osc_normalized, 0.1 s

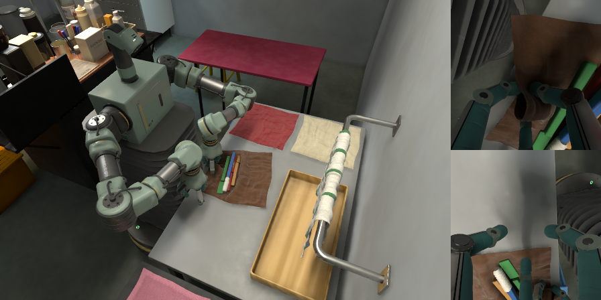R 376 -196 834, 0 0 -100, -76 65 1, 59, tips 0 -38 147, 33 19 147, -33 19 147. L 349 -12 795, -5 0 -100, 50 86 -2, 24, tips 0 16 146, 13 -8 147, -25 -15 146. Base. Camera 775 -720 1769, -31 61 -73, 91 41 -4

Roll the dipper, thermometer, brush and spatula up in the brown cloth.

[0.000, 0.000, 0.000, 0.000, 0.000, 0.000, 0.16, 0.000, 0.000, 0.000, 0.000, 0.000, 0.000, 0.000, 0.000, 0.000, 0.000, 0.000, 0.000, 0.000, 0.000, 0.000, 0.76, 0.000, -0.009, 0.003, -0.011, 0.004, 0.000, 0.000, 0.000, 0.000, 0.000, 0.000, 0.000]
